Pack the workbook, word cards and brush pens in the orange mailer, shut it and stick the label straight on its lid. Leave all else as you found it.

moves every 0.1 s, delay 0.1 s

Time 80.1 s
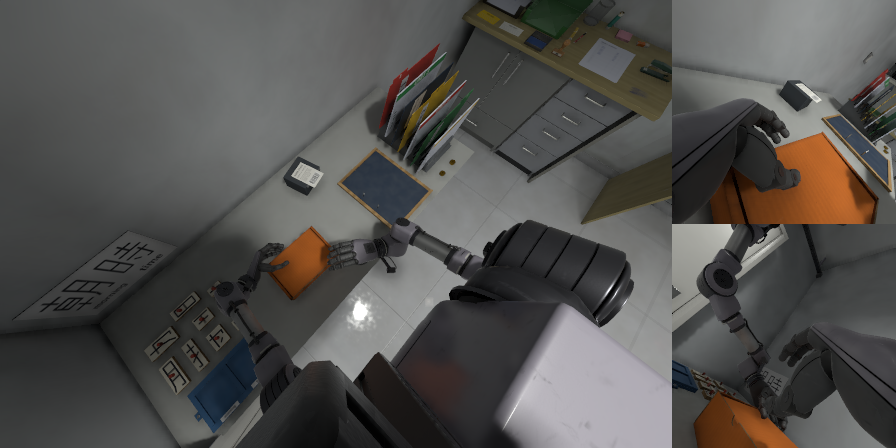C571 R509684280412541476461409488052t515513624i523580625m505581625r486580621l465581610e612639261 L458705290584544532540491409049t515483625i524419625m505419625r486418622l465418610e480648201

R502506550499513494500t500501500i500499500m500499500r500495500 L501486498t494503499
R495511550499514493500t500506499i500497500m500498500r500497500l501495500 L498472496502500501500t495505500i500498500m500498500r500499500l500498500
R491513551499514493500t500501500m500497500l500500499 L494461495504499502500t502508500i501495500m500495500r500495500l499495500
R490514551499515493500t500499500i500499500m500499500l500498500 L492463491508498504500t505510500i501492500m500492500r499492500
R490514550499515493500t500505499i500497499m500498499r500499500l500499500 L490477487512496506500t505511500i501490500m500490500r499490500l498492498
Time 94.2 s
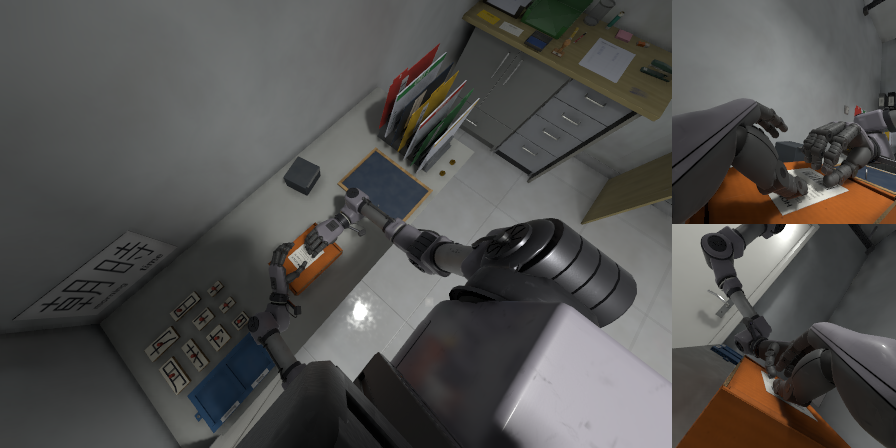C571 R489702292441559445457419460011t515536623i522562625m505562625r488563622l468564610e569649281 L471697288550537578547564439075t517497625i525407625m505407625r485407622l462408608e499651184

R507490511t499491502 L489491494t497504499
R494482506t499491502 L495483508
R474485504t500496501 L498487528t499502500
R459497504t500502500 L497497540t501499500
R463508503t501504499 L497508534
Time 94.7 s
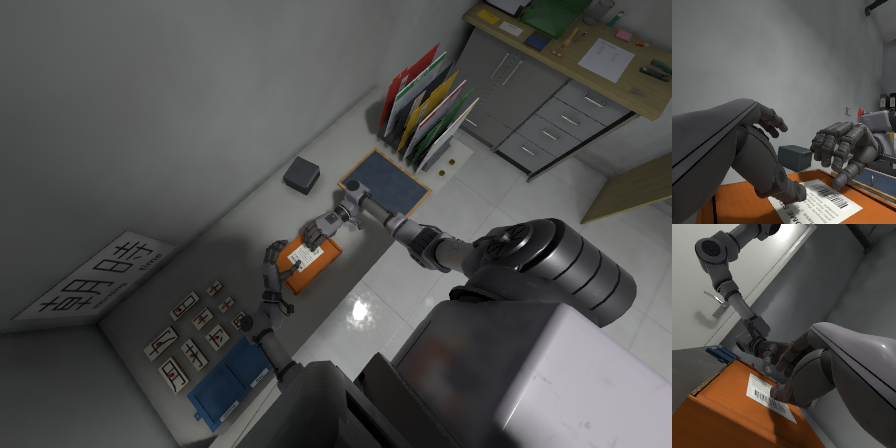C571 R485697297441559445457419460020t515528625i522562626m505562626r488563622l468564610e570648284 L468693292550537578547564439079t514501624i525407625m505407625r485407622l462408608e498651185

R480515501 L499514518
R497515499 L502513503
R503509501 L499507497
R508504507t499496501 L493503493t499502500
R514502512t499493502 L489502489t498503500
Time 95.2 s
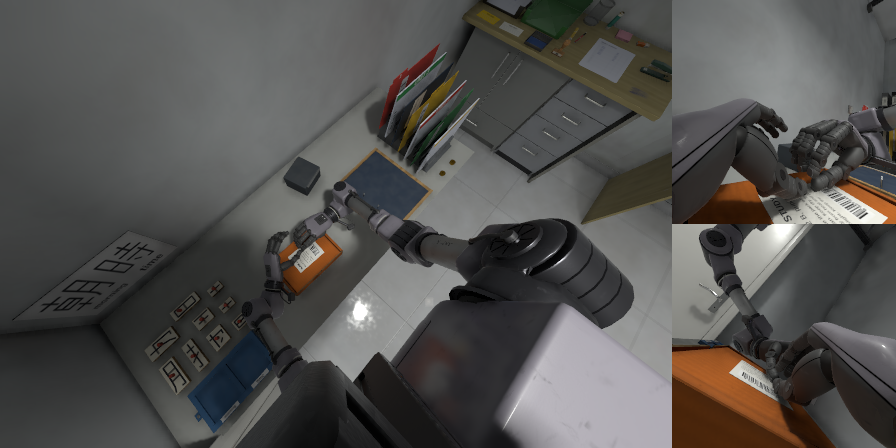C571 R478702298441558445458419460010t516537623i522562626m505562626r488563622l468564610e557647288 L467697299550537578547564439075t517497624i525407625m505407625r485407622l462408608e492651193

R518501515t499491502 L485501485t497504500
R518499515t499490502 L484499484t497505500
R515489512t498489502 L486489485t496506500
R512477510t498488502 L490478488t496506499
R518466512t499496501 L488468485t499501499
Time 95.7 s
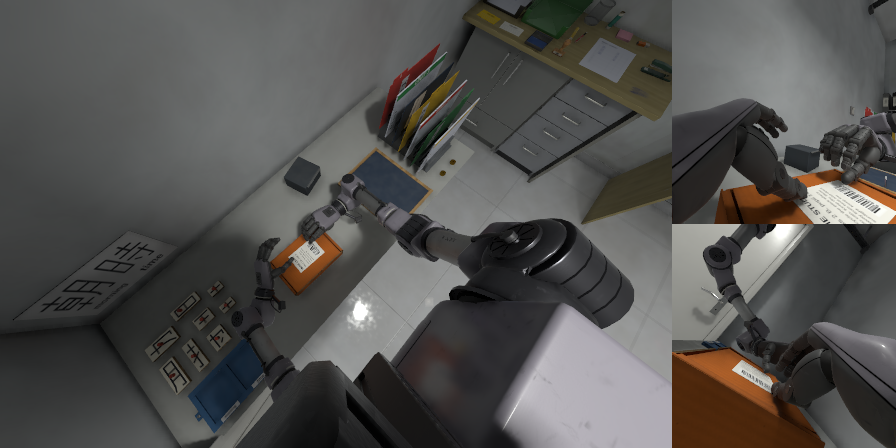C571 R485699304441559445457419460018t515529625i522562626m505562626r488563622l468564610e562645292 L460694292550538578547564439079t514501625i525407625m505407625r485407622l462408608e489652188

R523462516t500503500 L483463479t501498500
R523466514 L484467478
R518476509t501504499 L489477483
R510487505 L494487491
hold
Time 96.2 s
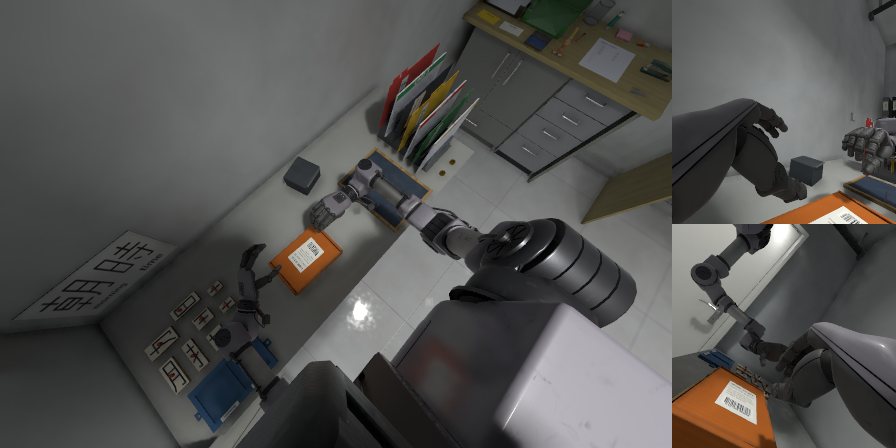C571 R495684311441559445457419459016t515531624i522562626m505562626r488563622l468564610e580644294 L453679283550538578547564439078t515500624i525407625m505407625r485407622l462408608e492652176

hold
hold
R508487507t500496500i500504500m500503500r500503500l499503500 L492493492
R516473515t500493500i501507500m500507500r499507500l499507500 L484486485
R521466519t500490500i501510500m500510500r499509500l498508500 L480482481
R519469517t500489500i501510500m500511500r499510500l498509500 L482483483
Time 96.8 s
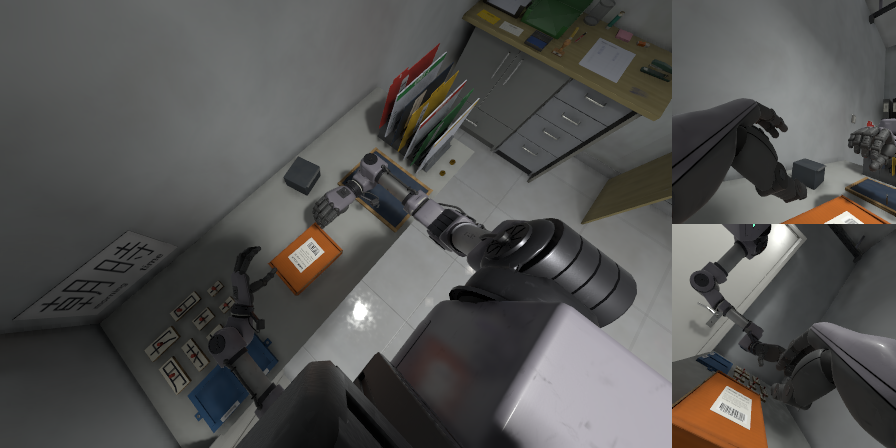C571 R498678314441559445457419459022t515528624i522566625m505566625r488566622l468567610e584642296 L450676280550538578547564439078t515500625i525407625m505407625r485407622l462408608e489652172

R512481511t500489500i501511500m500511500r499510500l498510500 L488489489
R504492505t500489500i501511500m500511500r499511500l498509500
Rt500489500i501511500m500511500r499511500l498511500
Rt500489500i501510500m500510500r499511500l498510499
Rt500489500i501510500m500510500r499511500l498509498
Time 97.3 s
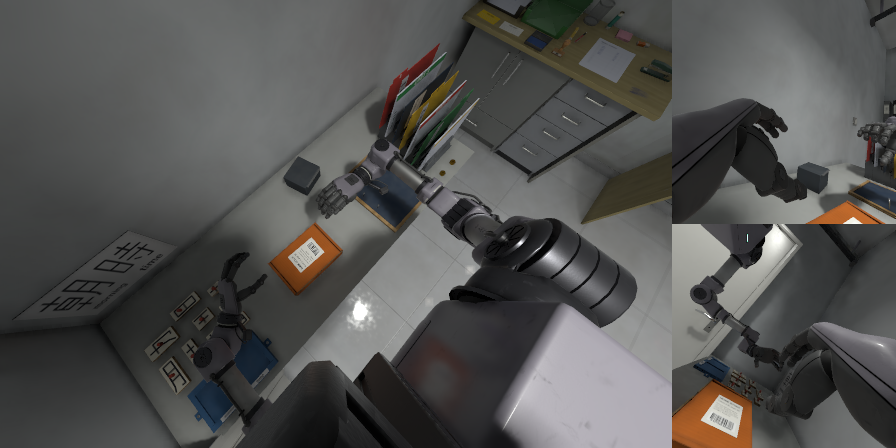C571 R503670319441559445457419460060t515509624i524585626m505585626r486585622l464586610e591638301 L445672275550538578547564439078t515500625i525407625m505407625r485407622l462408608e485651167

Rt500492500i501508500m500508500l499506498
Rt500495500
hold
hold
hold
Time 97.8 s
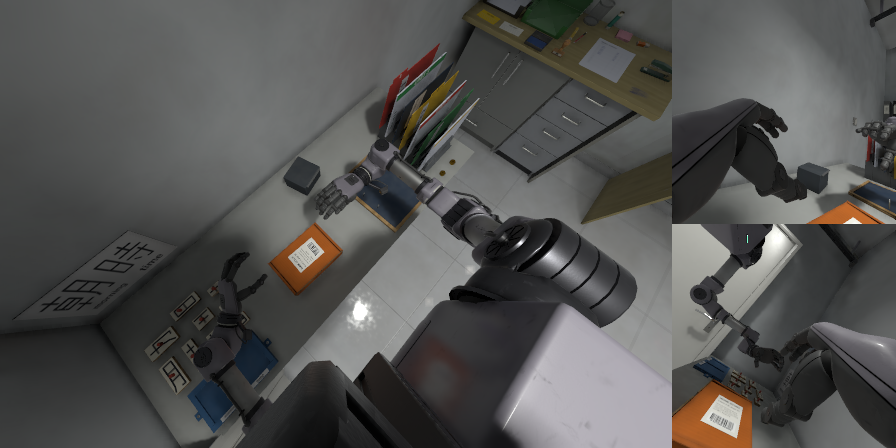C571 R503670319441559445457419460080t515499624i525594626m505595626r485594622l462593608e591638301 L445672275550538578547564439078t515500625i525407625m505407625r485407622l462408608e485651167

hold
hold
hold
hold
hold
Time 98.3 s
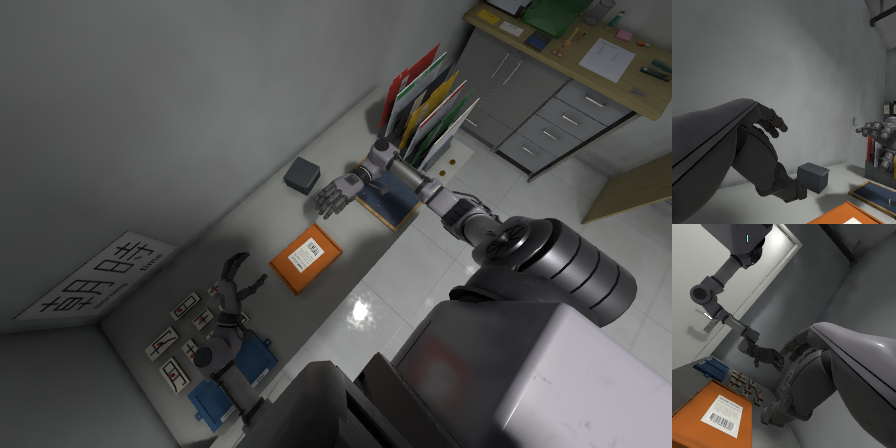C571 R503670319441559445457419460080t515499624i525594626m505595626r485594622l462593607e591638301 L445672275550538578547564439078t515500625i525407625m505407625r485407622l462408608e485651167

hold
hold
hold
hold
hold
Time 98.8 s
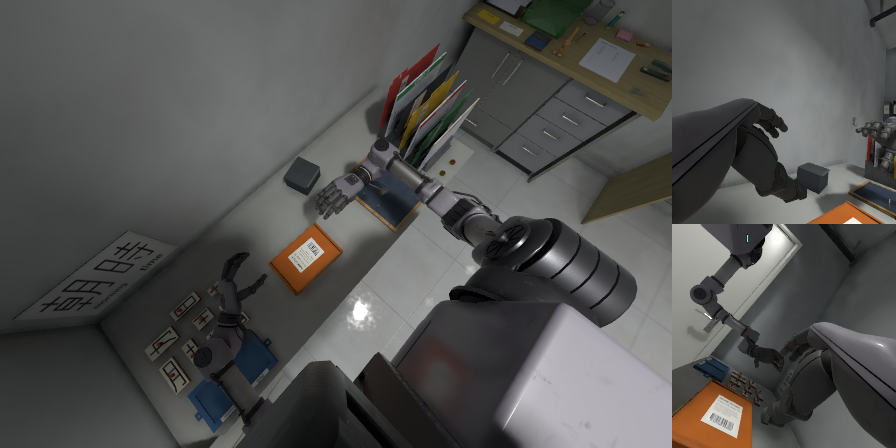C571 R503670319441559445457419460080t515499624i525594626m505595626r485594622l462593607e591638301 L445672275550538578547564439078t515500625i525407625m505407625r485407622l462408608e485651167

done
